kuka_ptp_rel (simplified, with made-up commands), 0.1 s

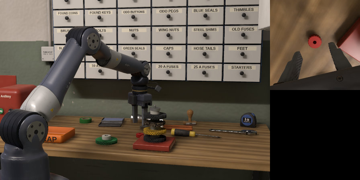R joints 13 48 56 0 75 16, 616 -127 70, 0 0 -100, -48 -88 0, 54. Torso joints 448. Camera -778 -781 406, 89 43 -13, 44 -90 0

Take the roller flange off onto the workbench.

PTP_REL {A1 0.14, A2 -1.09, A3 -2.22, A4 0.00, A5 3.32, A6 -0.14}
